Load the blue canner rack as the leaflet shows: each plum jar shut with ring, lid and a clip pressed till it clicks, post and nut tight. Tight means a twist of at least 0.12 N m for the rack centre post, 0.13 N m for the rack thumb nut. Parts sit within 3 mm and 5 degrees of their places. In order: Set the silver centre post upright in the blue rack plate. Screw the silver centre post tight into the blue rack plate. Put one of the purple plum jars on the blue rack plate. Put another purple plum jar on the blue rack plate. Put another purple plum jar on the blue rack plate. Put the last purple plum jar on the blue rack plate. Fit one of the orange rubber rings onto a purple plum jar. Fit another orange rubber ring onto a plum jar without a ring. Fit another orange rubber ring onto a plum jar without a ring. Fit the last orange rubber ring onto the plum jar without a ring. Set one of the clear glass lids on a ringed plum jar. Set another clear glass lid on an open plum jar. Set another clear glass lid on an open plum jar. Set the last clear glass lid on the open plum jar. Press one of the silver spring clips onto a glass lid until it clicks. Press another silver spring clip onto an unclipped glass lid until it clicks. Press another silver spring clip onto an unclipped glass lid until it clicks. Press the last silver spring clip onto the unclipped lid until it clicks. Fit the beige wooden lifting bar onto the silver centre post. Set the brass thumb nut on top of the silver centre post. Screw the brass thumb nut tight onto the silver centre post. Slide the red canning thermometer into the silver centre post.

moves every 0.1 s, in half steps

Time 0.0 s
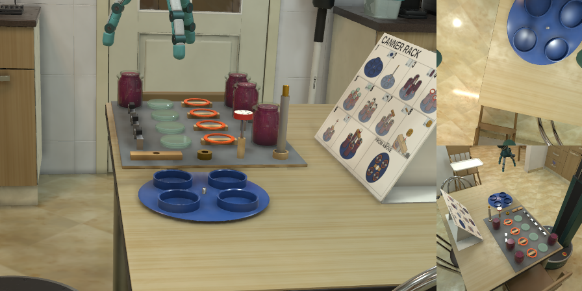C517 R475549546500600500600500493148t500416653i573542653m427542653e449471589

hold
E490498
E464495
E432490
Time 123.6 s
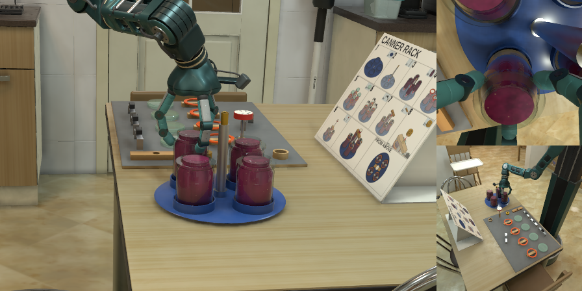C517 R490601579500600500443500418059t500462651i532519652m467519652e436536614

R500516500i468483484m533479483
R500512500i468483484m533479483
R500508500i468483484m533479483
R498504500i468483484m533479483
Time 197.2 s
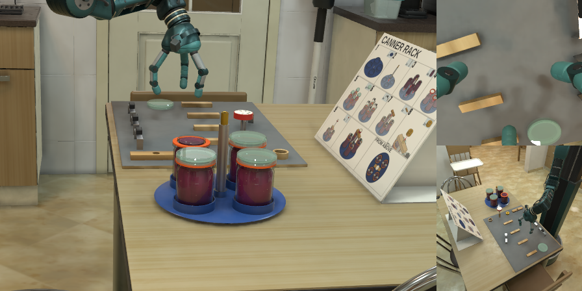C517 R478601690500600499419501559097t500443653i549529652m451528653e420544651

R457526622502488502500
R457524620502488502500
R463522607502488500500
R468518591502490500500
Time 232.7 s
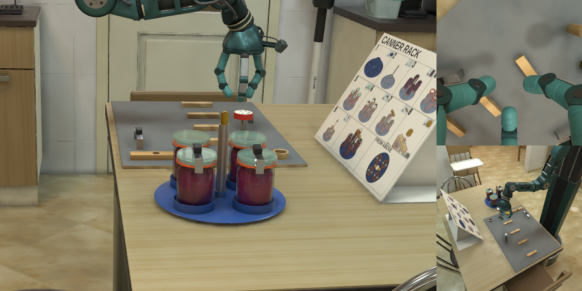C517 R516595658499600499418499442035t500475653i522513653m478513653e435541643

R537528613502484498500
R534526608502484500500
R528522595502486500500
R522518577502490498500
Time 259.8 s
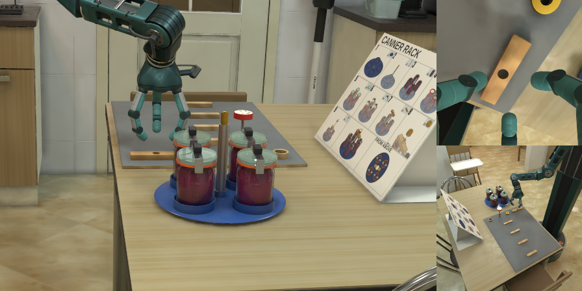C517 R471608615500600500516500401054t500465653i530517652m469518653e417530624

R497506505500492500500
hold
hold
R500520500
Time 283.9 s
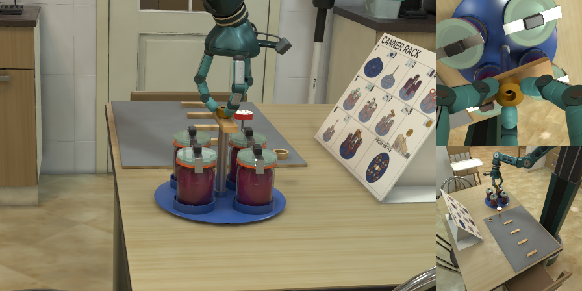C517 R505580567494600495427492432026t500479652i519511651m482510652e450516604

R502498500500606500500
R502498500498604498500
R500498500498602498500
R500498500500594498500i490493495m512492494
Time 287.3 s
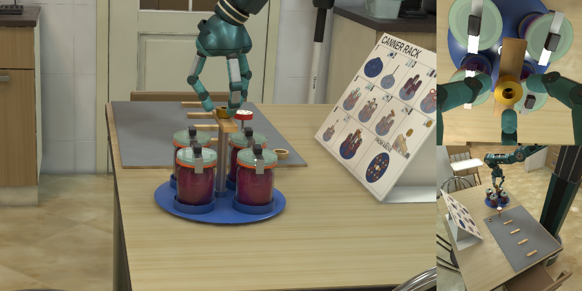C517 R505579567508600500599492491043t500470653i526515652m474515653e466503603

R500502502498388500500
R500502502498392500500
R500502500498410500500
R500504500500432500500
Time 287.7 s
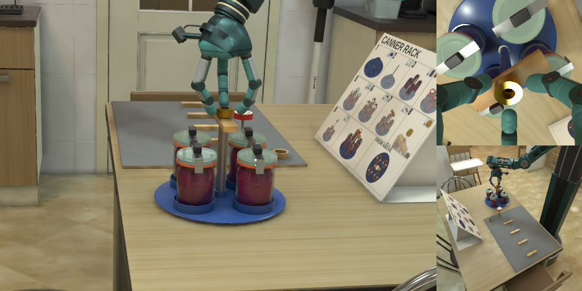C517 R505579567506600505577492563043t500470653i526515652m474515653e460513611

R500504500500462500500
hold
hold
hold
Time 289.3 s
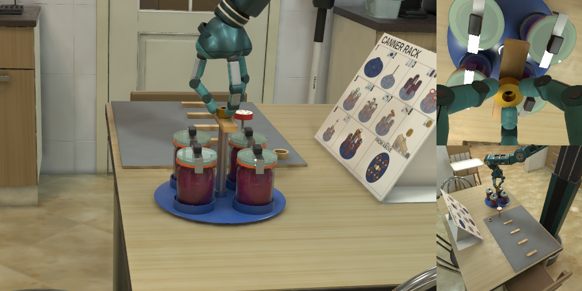C517 R505580567508600497596492475025t500479651i518510651m482510651e466502603

R500496502502604500500m522487487
R500496502502606500500
R500498502502606500500
R500498502500604498500t500518491i479488487m521487487
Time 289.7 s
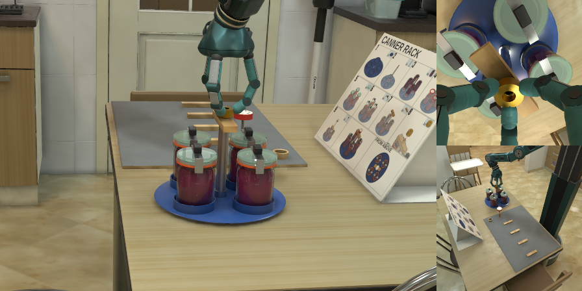C517 R505580567503600493551492414025t500479651i518510651m482510651e465499597

R500498502500604498500
R500498502500604498500t500517492i480488488m520488488
R502498502500604498500
R502498502500606498500
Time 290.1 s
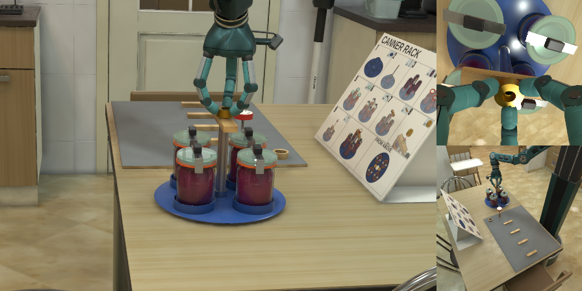C517 R505580567498600492476491403025t500479651i518510651m482510651e456509600

R500498502500606498500
R500498502500604498500
R502498500500604500500
R500498500500604500500
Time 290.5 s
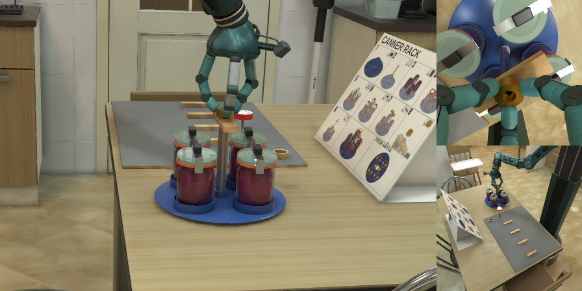C517 R505580567492600496415492448025t500479651i518510651m482510651e448517606

R500498502498604498500
R500498502498604498500
R500498500498594500500
R500498500498580500500
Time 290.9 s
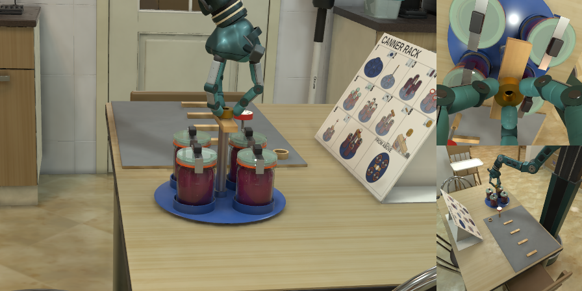C517 R505580567492600502402492518025t500479651i518510651m482510651e443523613

R502496502498562500500
R502496502498544500500
R502496500498522500500
Rt500516492i480488488m519488488
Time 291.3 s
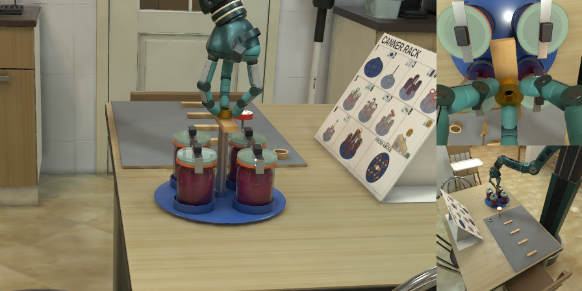C517 R505580567494600504410493543025t500479651i518510651m482510651e442524616

hold
R502496502498500502500
hold
hold
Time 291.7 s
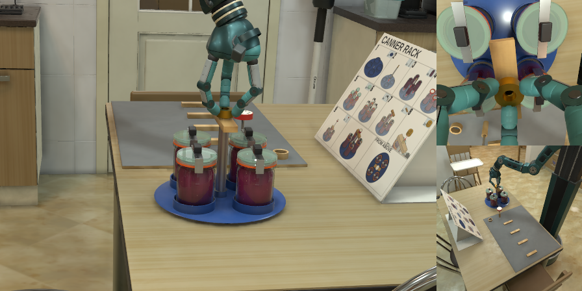C517 R505580567493600503410492544025t500479651i518511651m482510651e443524616

R500496502500500500500t500513495i484491492m515490492
Rt500504499i494497498m505497498
R502496502498486502500t500499500i501500500m499500500
R502494502498466502500m499501500
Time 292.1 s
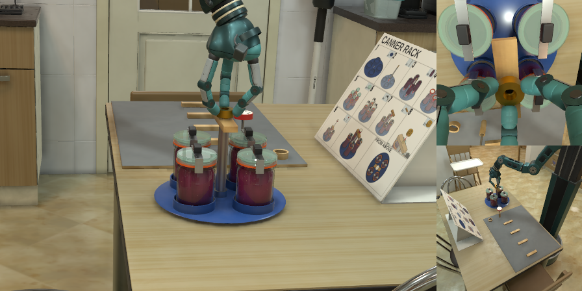C517 R505580567493600503408493538028t500478652i521512652m481511651e442524616

R500496500500442502500t500498499i501500499m498501499
R498498500500424502500t500498500i500500499m498501500
R498500500500410500500t500495500i503502499m495503500
R498502500500402500500t500495500i504502500m495503501
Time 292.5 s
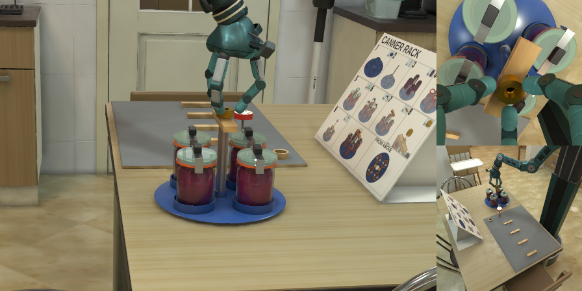C517 R505579568492600498402492480035t500474652i522513651m478513651e444522612

R500500498500398500500t500496501i504502501
R500500500500398502500t500498501m497502501
R500500500500398502500t500498501
R500500500502398500500t500499500
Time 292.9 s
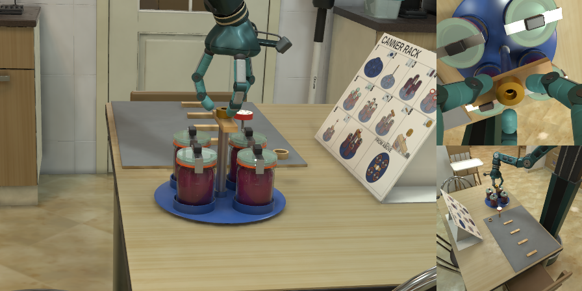C517 R505580567495600493443491418042t500471653i525514652m475515652e450516604

R500498500502398500500
R498498500500398500500
R498500500500396500500
R500500500500398502500
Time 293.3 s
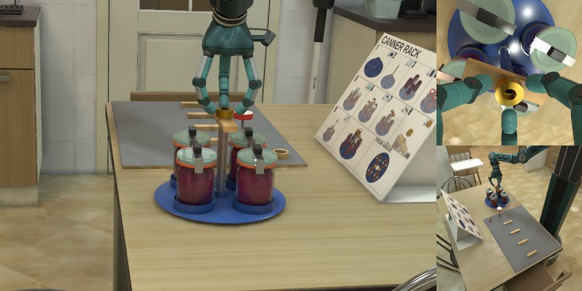C517 R505580567502600492516492402042t500470652i525515652m475515652e458507599

R502498500500398502500
R500498500500398500500
R500498502500398500500
R500500502500398500500
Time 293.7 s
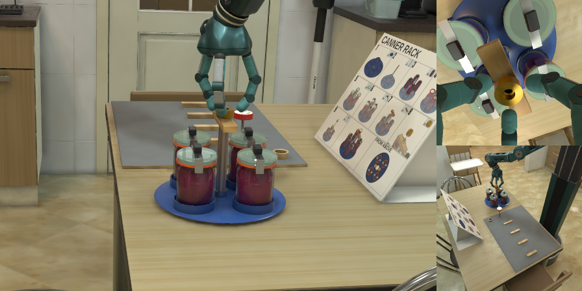C517 R505579567507600495579492440042t500470652i525515652m475515652e465500598

R500500500500398500500
R500500500498398500500
R500500500498398500500
R500500502498396502500
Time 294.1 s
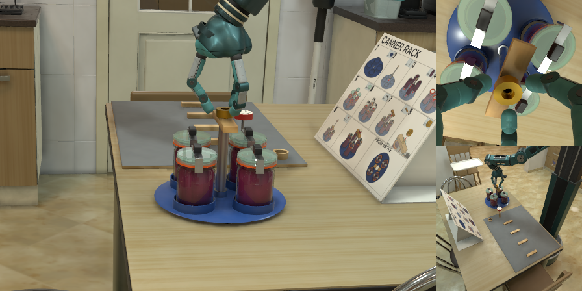C517 R505579567508600501599492511042t500470652i525515652m475515652e465505604

R500500500498398500500
R500500500500402500500
R498502500500416500500
R500504500498436500500
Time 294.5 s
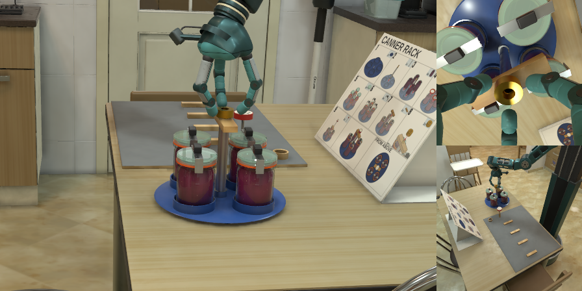C517 R504580567506600506571492570042t500470652i525515652m475515652e459513611

R500504502498466500500
hold
hold
R500500500500500500500
hold
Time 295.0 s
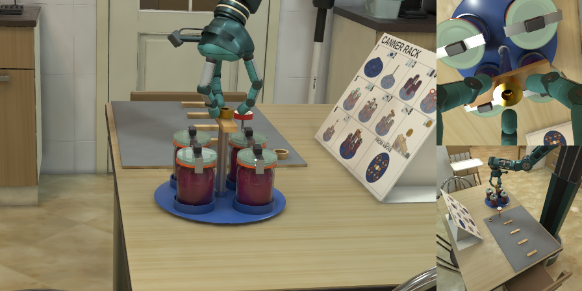C517 R505580567505600506563493577042t500470652i525515652m475515652e458515613

hold
R500500498500502500500t500503500i498499500m502499500
Rt500505500i496498500m504498500
R500500498500504500500t500505500
R500500500500510500500t500505500i496498500m504498500
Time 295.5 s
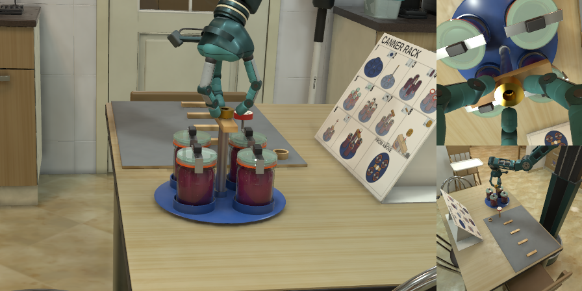C517 R505580567505600506565493576035t500475652i522513652m477513652e458515612

R500500500500522500500t500504500i496498500m504498500
R500500500500538500500t500501500i499499500m501499500
R498500500500558500500t500509496i489493495m511494495
R500500502500576500500t500515493i481489489m518489490
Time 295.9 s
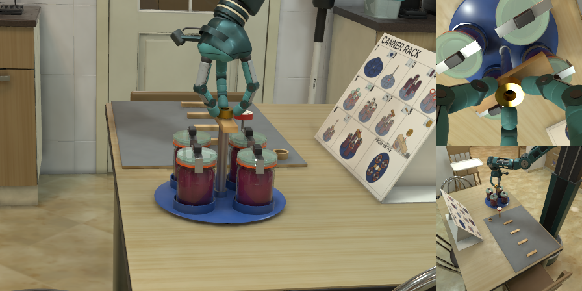C517 R504580567506600504583492555028t500478652i520511652m481511652e461511610

R500500502500592500500t500513494i483490491m516491492
R500498500500600500500t500513494i483490491m516490491
R500498500500604500500t500515493i481489490m518489490
R500498500500606498500t500516492i479488488m520488488
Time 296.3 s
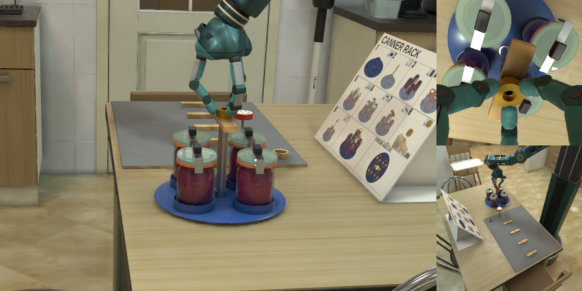C517 R504580567507600498599492487025t500479651i518510651m482511651e466502603

R500498500502606498500t500517491i478487487m521488487
R500498500502606500500t500517492i479488487
R500498500500606500500
R502498500500606500500i478487486m522487487
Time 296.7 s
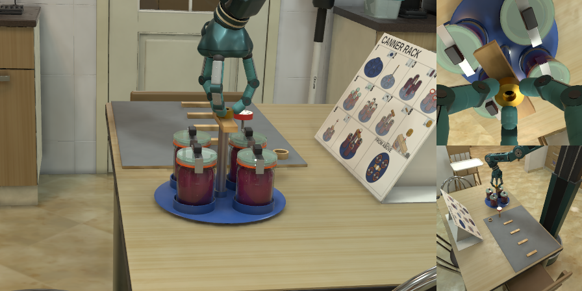C517 R505581567504600493560492420025t500479651i518510651m482510651e465499597

R500498500500604498500
R500498500500604498500
R500498500500606498500
R500498498500606498500
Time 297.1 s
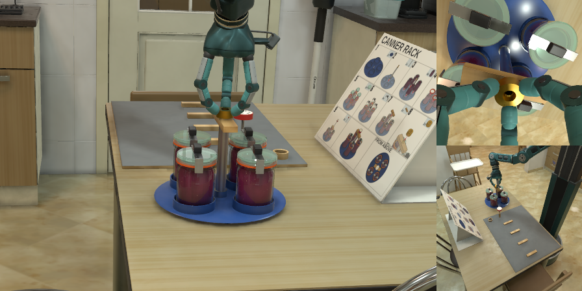C517 R505581567498600492486491401025t500479651i518510651m482510651e456508599

R500498498500604498500
R500498500500604498500
R500498500500606498500
R500498498500606500500i479487487m521488487
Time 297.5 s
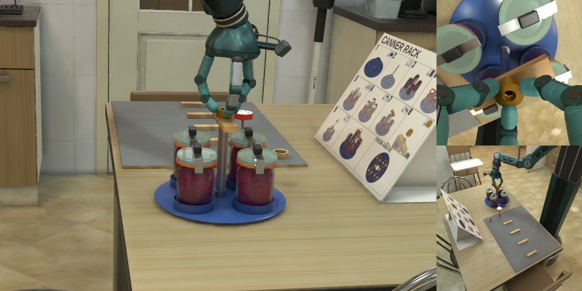C517 R505581567493600495421492440025t500479651i518510651m482510651e448518606

R500498500500606500500
R500498500498604498500
R500498500498594498500
R500498500500580500500
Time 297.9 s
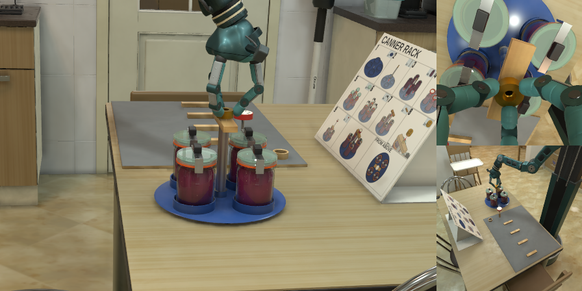C517 R505581567492600501401492511025t500479651i518510651m482510651e443523613

R500498500500562500500
R500498500498544500500
R500498500498522500500
hold
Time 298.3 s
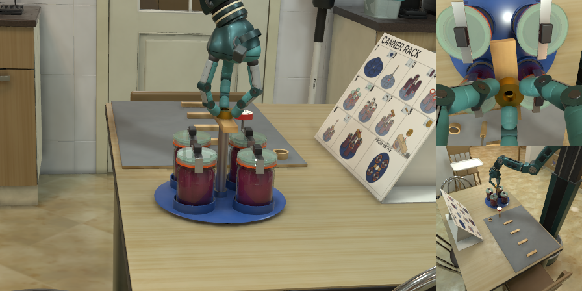C517 R505581567493600503410492543025t500479651i518510651m482510651e443524616

R500498500500500500500
hold
Rt500513494i484490491m516490491
R500496500500502500500t500504499i494497498m506497498
Rt500499500i501500500m499500500
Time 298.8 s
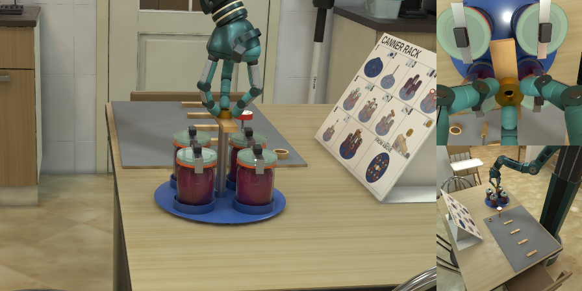C517 R505581567493600503411492544027t500479652i519511652m481511651e443524616

R500496500500486500500t500499500
R500496502500466500500t500498499i501501499m499501499
R498498502500444500500t500498499i501501499m499501499
R498498500500426500500t500495500i504502500m496502500
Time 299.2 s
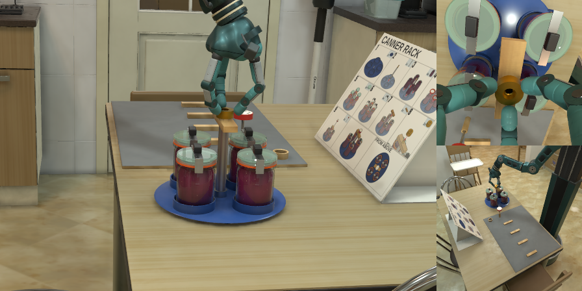C517 R505580567492600501401492515031t500476651i521512651m480512651e443523614

R498500500500410502500t500495501i505503501m495503501
R500500502500402502500
R500500500502398500500t500497501m497502501
R500500500502398500500
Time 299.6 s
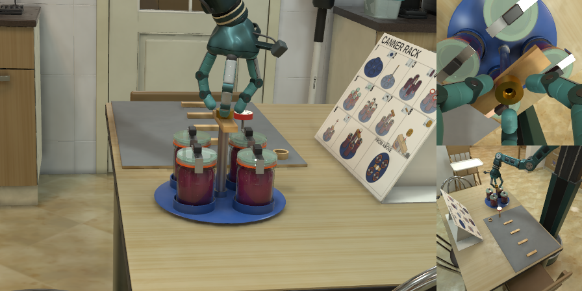C517 R505580567493600495417492445041t500471652i525514652m475514652e446519608

R500500500500398500500
R500500500500398500500
R500498500500398500500
R500498500500398500500
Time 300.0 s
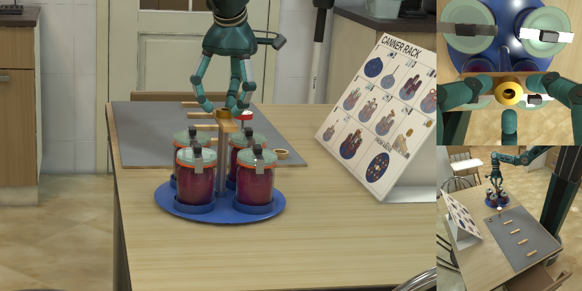C517 R505580567499600491478491403042t500471652i525515652m475515652e454511601

R500500500500398502500
R500500500500398502500
R500498500500398502500
R500498500500398500500
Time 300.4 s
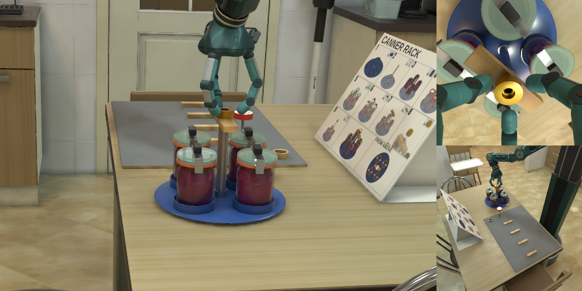C517 R505580567504600493551491414042t500471652i525515652m475515652e463502597

R500498502500398500500
R498500502500396502500
R500500500500396502500
R502498500500398500500
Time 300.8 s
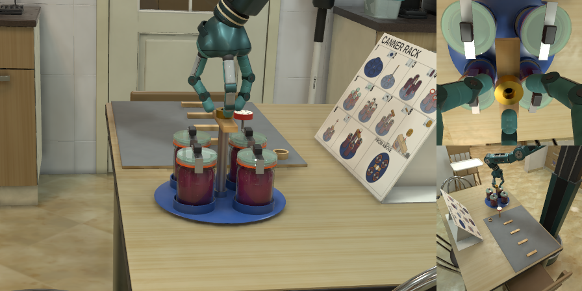C517 R505580567508600498596492474042t500471652i525515652m475515652e467500600

R500500500500398500500
R498502502498398500500
R500500500498398500500
R500500500498402500500
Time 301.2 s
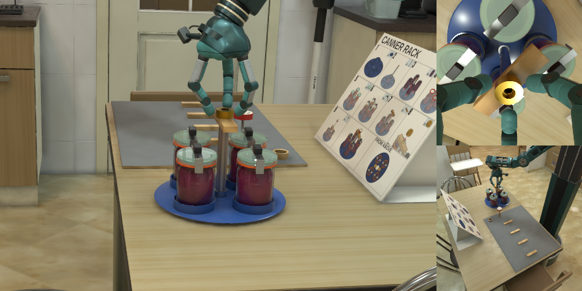C517 R505580567507600504588492547042t500471652i525515652m475515652e462509608

R500502500498416500500
R500504502500436500500
R500504502500466500500
hold
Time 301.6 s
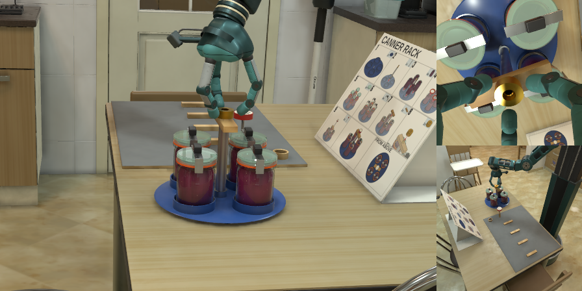C517 R504580567505600506564492577042t500471652i525515652m475515652e458515613

hold
R500500500500500500500
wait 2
R500500500500502500500t500503500i498499500m502499500
Rt500505500i496498500m503498500
R500500500500504500500t500505500
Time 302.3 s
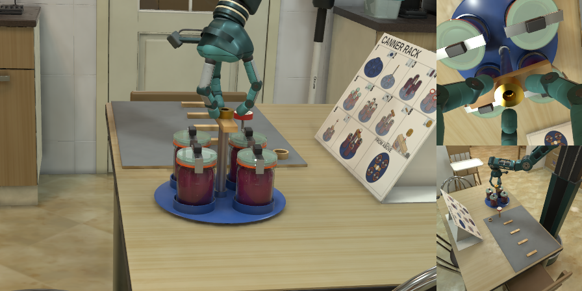C517 R504580567505600506564492576038t500473652i524514652m476514652e458515613

R500500500500510500500t500505500i496498500m503498500
R500498500500522500500t500504500i496498500m503498500
R500498500500538500500m503498500
R500500500500558500500t500499500m503498500
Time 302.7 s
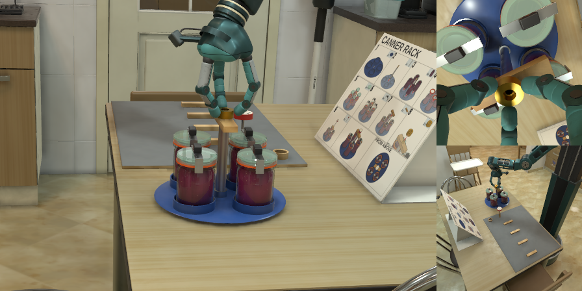C517 R504580567506600505576492565030t500477653i520512653m479512652e459513611

R500500502500576500500t500507497i492495496m507496497
R500500502500590500500t500512495i486492493m512493494
R500500500500600500500t500514494i484491491m515492492
R500500500502604500500t500514494i484491492m515491492
